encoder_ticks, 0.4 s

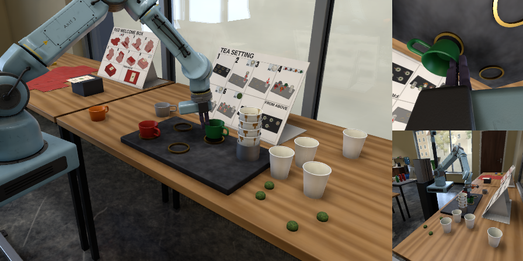R joints 18 50 -27 97 24 39 70, 515 -343 59, 8 -12 -99, -59 79 -14, 3. Torso joints 527. Base. Camera -364 -899 505, 76 51 -41, 56 -83 -1
2256,2616,1739,3150,2316,2487,2849,3,527,0,0,2048

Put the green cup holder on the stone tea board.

2260,2638,1746,3143,2323,2476,2846,0,527,0,0,2048
